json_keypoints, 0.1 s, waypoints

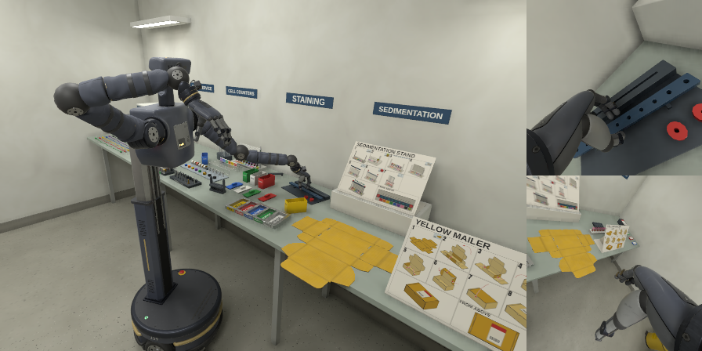R 425 -331 533, 0 0 -100, 100 0 0, 96, tips 15 -12 123, 21 106 124, 4 106 125, -13 107 122, -28 104 102. L 662 520 36, 0 -1 -100, -67 -75 0, 32, tips 15 -23 124, 24 -71 125, 6 -71 125, -10 -40 66, -21 -39 60. Base. Camera 836 -1223 777, -23 90 -36, 97 26 2
{"right": {"points": [424.9, -331.0, 652.9, 366.9, -331.1, 532.9, 482.9, -331.1, 532.9], "thumb": [14.9, -12.1, 123.1], "index": [21.1, 105.7, 124.2], "middle": [4.0, 106.3, 125.3], "ring": [-12.5, 106.7, 121.6], "little": [-28.1, 104.4, 102.2]}, "left": {"points": [661.6, 521.0, 155.8, 644.7, 500.8, 35.8, 679.7, 539.9, 35.7], "thumb": [15.0, -23.2, 124.3], "index": [23.7, -70.6, 125.2], "middle": [6.3, -70.5, 125.3], "ring": [-9.6, -40.0, 66.2], "little": [-21.5, -38.7, 59.8]}, "base": [0.0, 0.0, 0.000]}

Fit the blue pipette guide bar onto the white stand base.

{"right": {"points": [425.1, -330.3, 652.9, 367.0, -330.4, 532.9, 483.0, -330.4, 532.9], "thumb": [14.9, -12.0, 123.1]}, "left": {"points": [662.6, 519.1, 149.4, 644.8, 500.0, 29.3, 679.8, 539.1, 29.4], "thumb": [15.1, -23.0, 124.3], "index": [23.7, -70.1, 125.6], "middle": [6.2, -69.7, 125.3], "ring": [-9.6, -40.1, 66.4], "little": [-21.4, -38.8, 59.7]}, "base": [0.0, 0.0, 0.001]}
